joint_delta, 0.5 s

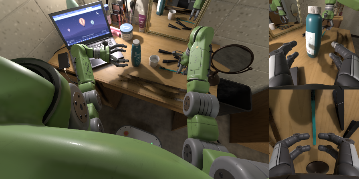R joints -10 15 58 34 129 136 135, 592 -105 32, 0 0 -100, 100 7 0, 20, tips 18 -18 130, 18 18 130, -18 18 130, -18 -18 129. L joints 38 -12 62 47 122 -128 50, 527 245 94, 45 -86 -25, -89 -47 1, 96, tips 19 56 146, 18 -56 147, -18 -55 147, -18 55 146. Torso joints 577. Camera 91 22 642, 40 15 -90, 35 -94 0

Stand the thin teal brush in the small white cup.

R499502444524534450535502t500499501i500501501m500500501r500499501 L500500500500500500500499t500500500i500500500m500500500r500501500
